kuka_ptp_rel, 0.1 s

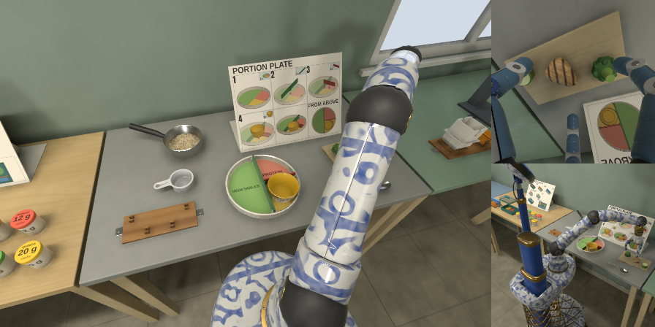R joints 37 43 -15 60 10 77 -92, 470 -409 106, -1 -1 -100, 75 67 -1, 106, tips 0 -61 147, 53 30 147, -53 30 147. Torso joints 462. Base. Head -15 49. Camera 15 131 632, 63 -17 -76, -26 -97 0

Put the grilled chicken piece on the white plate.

PTP_REL {A1 1.35, A2 2.65, A3 0.33, A4 -4.42, A5 0.51, A6 1.89, A7 -0.07}
GRIP(106.3)
